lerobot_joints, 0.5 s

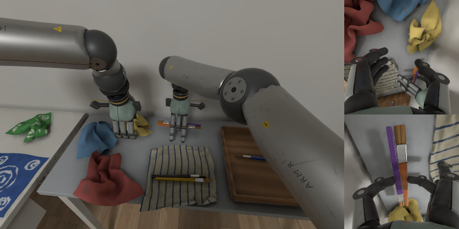R joints 103 -19 -143 36 -63 55 -25, 659 22 38, -6 -1 -100, -100 6 6, 23, tips 0 -22 129, 23 83 143, 0 19 130, -23 86 142. L joints 127 36 -121 114 -68 9 -17, 552 191 132, 26 1 -97, 97 -2 26, 60, tips 0 40 145, 23 -38 147, 0 -38 147, -23 -38 147. Torso joints 616. Base. Camera 140 9 551, 75 7 -66, 9 -100 0
{"right_j1.pos": 103.4, "right_j2.pos": -18.8, "right_j3.pos": -142.7, "right_j4.pos": 36.1, "right_j5.pos": -62.9, "right_j6.pos": 54.9, "right_j7.pos": -25.3, "right_grip.pos": 18, "right_thumb_x.pos": 0.0, "right_thumb_y.pos": -22.4, "right_thumb_z.pos": 128.6, "right_index_x.pos": 23.0, "right_index_y.pos": 82.7, "right_index_z.pos": 142.9, "right_middle_x.pos": 0.0, "right_middle_y.pos": 18.5, "right_middle_z.pos": 130.1, "right_ring_x.pos": -23.0, "right_ring_y.pos": 86.3, "right_ring_z.pos": 141.6, "left_j1.pos": 127.4, "left_j2.pos": 36.4, "left_j3.pos": -120.9, "left_j4.pos": 113.6, "left_j5.pos": -67.6, "left_j6.pos": 9.3, "left_j7.pos": -16.8, "left_grip.pos": 47, "left_thumb_x.pos": 0.0, "left_thumb_y.pos": 39.5, "left_thumb_z.pos": 144.9, "left_index_x.pos": 23.0, "left_index_y.pos": -37.7, "left_index_z.pos": 146.7, "left_middle_x.pos": 0.0, "left_middle_y.pos": -37.9, "left_middle_z.pos": 146.6, "left_ring_x.pos": -23.0, "left_ring_y.pos": -37.8, "left_ring_z.pos": 147.1, "t1.pos": 616.0, "forward.pos": 0.0, "left.pos": 0.0, "turn_left.pos": 0.0}

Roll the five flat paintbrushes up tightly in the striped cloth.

{"right_j1.pos": 106.3, "right_j2.pos": -11.9, "right_j3.pos": -131.2, "right_j4.pos": 48.9, "right_j5.pos": -66.5, "right_j6.pos": 44.0, "right_j7.pos": -24.2, "right_grip.pos": 7, "right_thumb_x.pos": 0.0, "right_thumb_y.pos": -19.1, "right_thumb_z.pos": 127.2, "right_index_x.pos": 23.0, "right_index_y.pos": 82.6, "right_index_z.pos": 142.8, "right_middle_x.pos": 0.0, "right_middle_y.pos": 13.1, "right_middle_z.pos": 128.1, "right_ring_x.pos": -23.0, "right_ring_y.pos": 90.9, "right_ring_z.pos": 138.3, "left_j1.pos": 127.4, "left_j2.pos": 36.3, "left_j3.pos": -120.9, "left_j4.pos": 113.6, "left_j5.pos": -67.7, "left_j6.pos": 9.2, "left_j7.pos": -16.7, "left_grip.pos": 48, "left_thumb_x.pos": 0.0, "left_thumb_y.pos": 39.9, "left_thumb_z.pos": 145.0, "left_index_x.pos": 23.0, "left_index_y.pos": -37.4, "left_index_z.pos": 146.7, "left_middle_x.pos": 0.0, "left_middle_y.pos": -38.3, "left_middle_z.pos": 146.6, "left_ring_x.pos": -23.0, "left_ring_y.pos": -38.2, "left_ring_z.pos": 147.1, "t1.pos": 616.1, "forward.pos": 0.0, "left.pos": 0.0, "turn_left.pos": 0.0}
